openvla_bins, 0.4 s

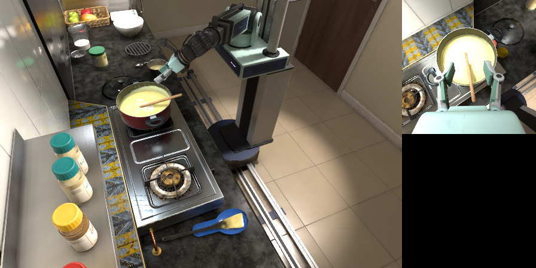R -169 -244 1110, -73 37 58, 17 -72 67, 60. Base. Camera 996, 1 -68 -73

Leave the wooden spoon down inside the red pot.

done
